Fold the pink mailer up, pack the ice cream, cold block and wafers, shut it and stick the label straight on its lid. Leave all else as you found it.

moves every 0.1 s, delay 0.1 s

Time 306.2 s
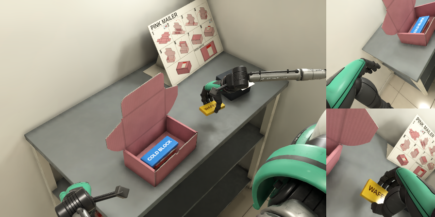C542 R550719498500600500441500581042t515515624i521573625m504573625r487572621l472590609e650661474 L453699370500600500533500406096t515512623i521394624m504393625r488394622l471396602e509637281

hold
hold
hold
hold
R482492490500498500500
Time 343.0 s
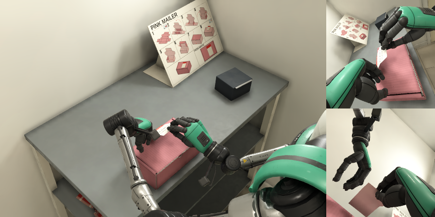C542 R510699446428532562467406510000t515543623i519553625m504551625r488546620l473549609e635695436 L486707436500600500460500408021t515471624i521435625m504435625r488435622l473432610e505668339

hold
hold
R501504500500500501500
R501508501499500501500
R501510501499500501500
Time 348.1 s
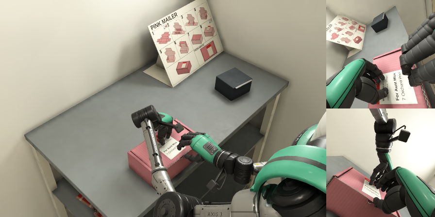C542 R522713433451574546446433551021t515528624i521564626m503565625r488565621l473567609e642698420 L502718453500600500460500408019t516470624i521435625m504436625r488435622l473432610e512672353

hold
Lm500496502
hold
Lt495500499m500495502
hold
R498501501 Lt494501499
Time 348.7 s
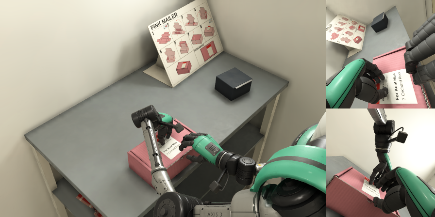C542 R522713433451574546446433551021t515528624i521564626m503565625r488565621l473567609e642698420 L502718453500600500460500408019t515470624i521435625m504436625r488435622l473432610e512672353

Lt496501500m500495503
Lm500494503
Lt498502501
hold
Lm500493503
R497500503t500502500i500496500m501497500r500498500l500497500 Lt499503501
R487497513t500504500m501496500r500496500l500496500e488500509 Lm500493503
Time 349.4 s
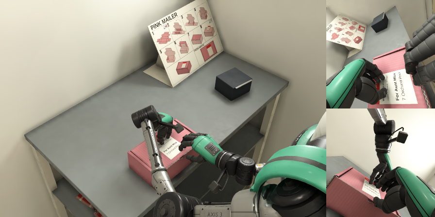C542 R522713433451574546446433551020t515529624i521564626m504564625r488565621l473567609e642698420 L502718453500600501460501408019t513469624i521436625m504436625r488435622l473432610e512672352

R476494523e476499521 Lt500504501
R470498530500501500500i500497499m500499500e471498523 Lm500492503
R471505529t501510497i499494498m500497499 Lt500505501
R478515522t501500500i500499500m499500500 L499507499499501500500t500505501
R488520513t501506498i500497499m500498499 L500506499t501505501
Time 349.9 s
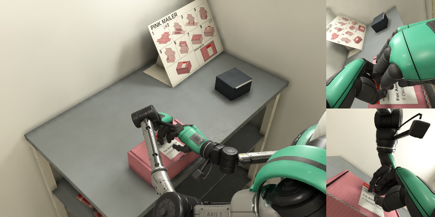C542 R509714445452574547447433552006t516537623i521557624m504560625r488561621l473563609e630697427 L502718453499600501460500409019t514470624i521436625m504436625r488435622l473432610e512672353

R498516502t499496502i500504501m500501501 L499506500
R505507495 L497505502t501506501m499491503
R509502491t499493503 L496505503
R509502491t499492502 L495505503t500504501m499492503
R509502492t499491502 L494505503
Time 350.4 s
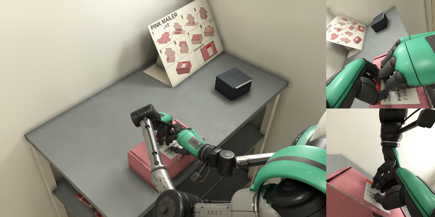C542 R511717443451574547447433552008t515538623i521561625m504561626r488561621l473563609e632697426 L501718454500600500459500409024t516474625i521435625m504434625r488435622l473432610e512672354

R508502492t499491502 L494504504
R505496495t499491502 L495499503t499500500m499494503
R502488499t499487502i500503500m500502500r500502500l500502500 L497490500t498502500i500496500m499491503r500496500l500497500
R503473503t500482501i500508500m500508500r500508500l500508500 L496474496t499506499i500491500m499485501r500491500l500491500
R508462506i500513500m500513500r500512500l500513500e505498506 L495461489t500511499i500486500m500487498r500486500l500487500
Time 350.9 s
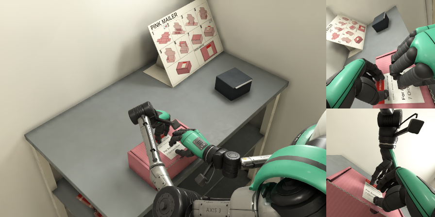C542 R514713441452574546447433552023t514525625i521563625m504563626r488564621l473566609e634698425 L500714454500600500459500409034t515477625i521432625m503425628r488431622l473429610e511670355

R521465512t501488499i500517500m500516500r500512501l499517500e516496513 L490464475t500515499i500483500m501489497r500484500l500484500
R532476520t500488499i500518500m500518500r500514501l500518500 L486477461r500487500l500490500
R539485525r500514500 L482487453m501498499
R539487527 L481489452l500497499
R539489528 L480490452i500499500e490496458
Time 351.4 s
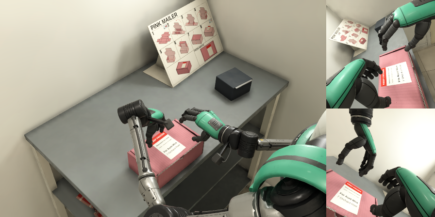C542 R529700451452574546447433552061t515509624i521585625m504585626r488584622l473588609e649694433 L493701436499600500459500409062t515491624i521415625m504414625r488414622l473414610e505669338

R539490528l500501500 L481490452
R540490528e541476523 L481490451
R537490525l499501499e538473522 L482491454
R524493517l499502499 L488495470
L495498488
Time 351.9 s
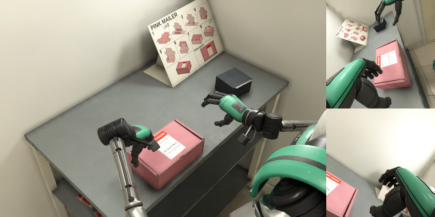C542 R547696464452574546447433552063t515508624i521585625m504585626r488586621l473587610e668683443 L485697414499600500459500409063t515492624i521415625m504414625r488414622l473412609e503666319

hold
Rl499503499
R500500500
hold
R498500498
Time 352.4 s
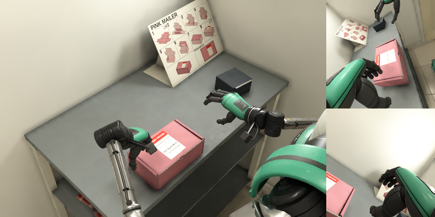C542 R547696464452574546447433552063t515508624i521585625m504585626r488586621l472587610e668683443 L484697414500600500459499409063t515492624i521415625m504414625r488414622l473412609e503666319

R480506491
R461512483500501500500
R449515477
R447515476e446522480
R449518476500500500500e448516482
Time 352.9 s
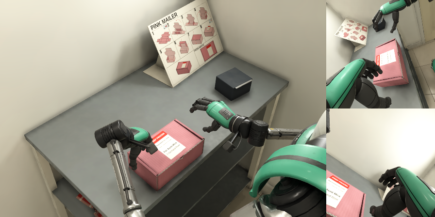C542 R529701456453574547447433553063t515508624i521585625m504585626r488586621l472587610e649694435 L484697414499600500459499409063t515492624i521415625m504414625r488414622l473412609e503666319

R455523479e455510483
R471530486e472506487
R487532494500500500500e488502493
R498524499
R500510500
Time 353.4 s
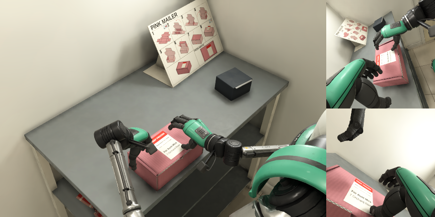C542 R516713450453574548448433553058t514512624i521586625m504586626r488586621l472587610e636697430 L485697414499600500459499409063t515492624i521415625m504414625r488414622l473412609e503666319

hold
Rt501493501
Rt501491501
Rt501490500
Rt502490500
